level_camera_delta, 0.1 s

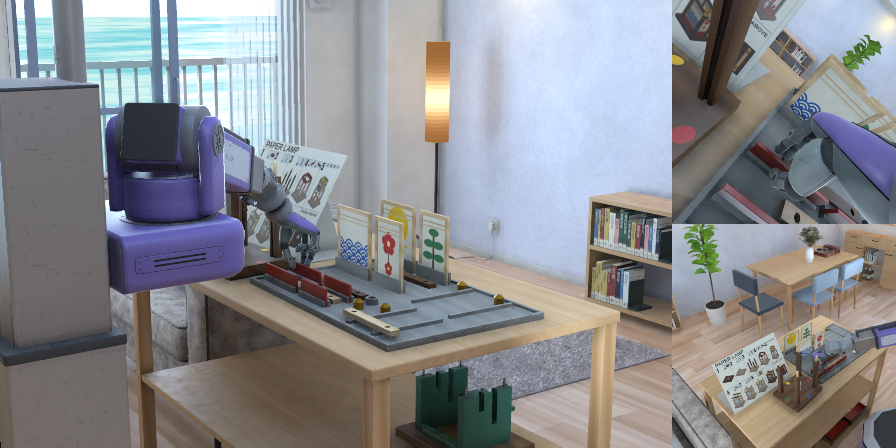R -89 568 2252, 0 100 0, 82 0 57, 21, tips 15 30 122, 24 66 123, 6 65 123, -9 31 79, -18 32 70. Base. Camera 1399, 0 21 98, 100 1 0

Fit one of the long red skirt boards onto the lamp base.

R500505500500500500501t500500500i500500500m500500500r500500500l501500501 B500500500
